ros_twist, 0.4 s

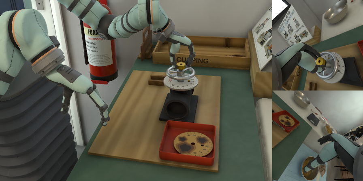R 427 -178 236, 0 0 -100, 100 0 0, 81, tips 13 -10 103, 18 89 104, 3 90 105. L 529 225 178, 1 -1 -100, -74 -68 0, 31, tips 13 -18 105, 18 -62 106, 3 -61 105. Base. Camera 742 -618 599, -35 79 -51, 92 38 -5

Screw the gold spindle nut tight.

right_twist: {linear: {x: 0.000, y: -0.003, z: -0.001}, angular: {x: 0.00, y: 0.00, z: 0.00}}
right_gripper: {position: 0.081}
right_thumb: {thumb_x: 0.000, thumb_y: 0.000, thumb_z: 0.000}
right_index: {index_x: 0.000, index_y: 0.000, index_z: 0.000}
right_middle: {middle_x: 0.000, middle_y: 0.000, middle_z: 0.000}
left_twist: {linear: {x: -0.001, y: -0.001, z: -0.001}, angular: {x: 0.01, y: 0.01, z: 0.75}}
left_gripper: {position: 0.031}
left_thumb: {thumb_x: 0.000, thumb_y: 0.000, thumb_z: 0.000}
left_index: {index_x: 0.000, index_y: 0.000, index_z: 0.000}
left_middle: {middle_x: 0.000, middle_y: 0.000, middle_z: 0.000}
cmd_vel: {linear: {x: 0.000, y: 0.000}, angular: {z: 0.000}}
